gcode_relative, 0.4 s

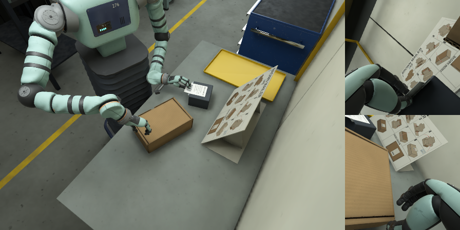R 497 -133 970, 0 0 -100, 67 74 -1, 30, tips 13 18 105, 18 61 106, 3 61 105. L 367 232 899, 69 53 -50, -40 -30 -87, 0, tips 13 -36 103, 17 -46 105, 3 -47 105. Base. Camera 969 -314 1773, -47 34 -81, 59 81 1

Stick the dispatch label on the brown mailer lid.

T1 G91 G1 X-0.1 Y0.4 Z0.2 A0.0 B0.0 C0.0 S29.4
T2 G91 G1 X-11.7 Y-8.3 Z23.7
